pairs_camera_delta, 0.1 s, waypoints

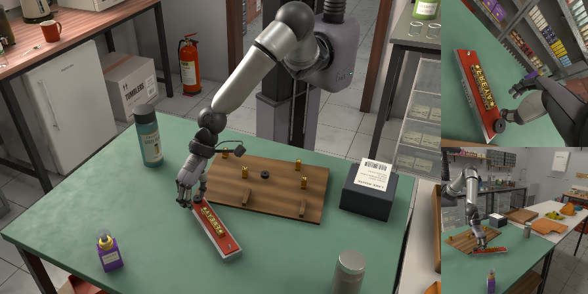R -62 129 966, 5 80 60, -63 49 -61, 33, tips 13 17 104, 20 62 105, 5 62 105, -9 34 55. Base. Camera 749, -5 -80 -59

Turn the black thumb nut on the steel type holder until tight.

position x=+0 y=-2 z=+13 rotation rx=+0.0 ry=+0.1 rz=+0.1 grip=-1 thumb thumb_x=+0 thumb_y=-1 thumb_z=+0 index index_x=-1 index_y=-1 index_z=-1 middle middle_x=+0 middle_y=+0 middle_z=+0 ring ring_x=+0 ring_y=+0 ring_z=+0 | base forward=+0 left=-1 turn_left=+0.0
